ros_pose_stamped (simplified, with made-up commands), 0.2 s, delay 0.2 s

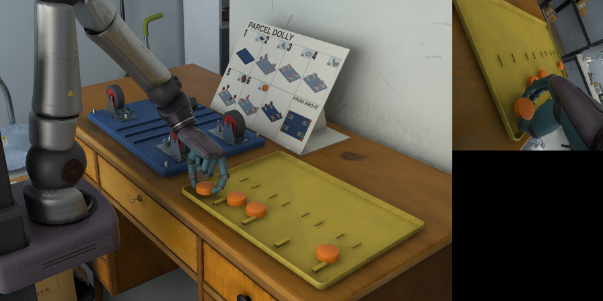R 370 -68 28, -22 -13 -97, 52 -85 0, 36, tips 15 23 124, 24 74 126, 6 74 125, -10 41 57, -22 41 52. Base. Camera -258 -977 661, 54 71 -44, 80 -60 0
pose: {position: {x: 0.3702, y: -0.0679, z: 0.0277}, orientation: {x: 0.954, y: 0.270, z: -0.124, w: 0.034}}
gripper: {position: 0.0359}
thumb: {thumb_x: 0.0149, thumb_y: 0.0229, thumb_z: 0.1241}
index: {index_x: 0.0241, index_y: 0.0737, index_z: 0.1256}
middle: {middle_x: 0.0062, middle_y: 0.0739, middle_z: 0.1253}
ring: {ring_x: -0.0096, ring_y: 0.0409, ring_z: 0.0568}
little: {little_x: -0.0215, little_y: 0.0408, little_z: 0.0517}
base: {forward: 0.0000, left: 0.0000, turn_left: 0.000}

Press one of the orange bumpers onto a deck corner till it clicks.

pose: {position: {x: 0.3614, y: 0.0012, z: 0.0792}, orientation: {x: 0.958, y: 0.260, z: -0.121, w: 0.031}}
gripper: {position: 0.0206}
thumb: {thumb_x: 0.0172, thumb_y: 0.0497, thumb_z: 0.1161}
index: {index_x: 0.0222, index_y: 0.0595, index_z: 0.1223}
middle: {middle_x: 0.0055, middle_y: 0.0600, middle_z: 0.1208}
ring: {ring_x: -0.0102, ring_y: 0.0424, ring_z: 0.0559}
little: {little_x: -0.0215, little_y: 0.0417, little_z: 0.0508}
base: {forward: 0.0000, left: -0.0002, turn_left: 0.000}
